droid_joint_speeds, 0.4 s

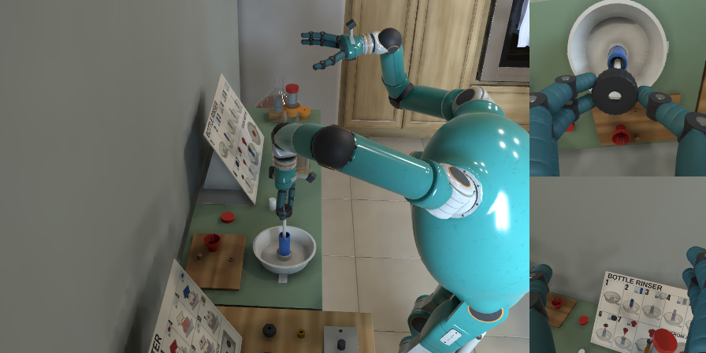R joints 67 49 3 130 52 -75 110, 521 -137 492, 83 55 -7, 55 -82 16, 126, tips 0 -75 146, 12 74 147, -12 74 147. L joints 137 66 -125 108 -63 62 152, 463 207 179, 1 0 -100, -18 98 0, 37, tips 0 26 145, 12 -28 147, -12 -28 146. Torso joints 452. Base. Camera -62 1506 1269, 34 -75 -57, -91 -40 -1

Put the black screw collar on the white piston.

[0.00, 0.00, 0.00, 0.01, 0.00, 0.00, 0.00, 0.00, 0.000, 0.000, 0.000, 0.000, 0.000, 0.000, 0.000, 0.000, 0.000, -0.03, -0.02, -0.01, 0.04, -0.05, -0.06, 0.05, 0.83, 0.000, 0.000, 0.000, 0.000, 0.000, 0.000, 0.000, 0.000, 0.000, 0.000, 0.000, 0.000, 0.000]
